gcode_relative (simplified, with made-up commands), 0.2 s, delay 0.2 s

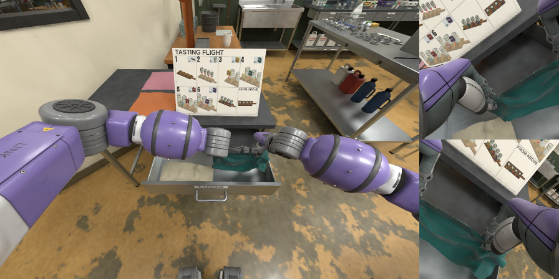R 487 -191 853, 0 0 -100, 100 -1 0, 0, tips 15 34 125, 21 48 125, 4 48 126, -13 47 122. L 488 -34 854, 0 0 -100, -100 0 0, 0, tips 15 -34 125, 22 -48 125, 3 -48 126, -13 -47 122. Base. Head 0 50. Camera 155 0 1331, 64 0 -77, 0 -100 0

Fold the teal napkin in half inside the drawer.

T1 G91 G1 X-16.3 Y0.9 Z-2.1
T2 G91 G1 X-16.3 Y1.3 Z-1.9
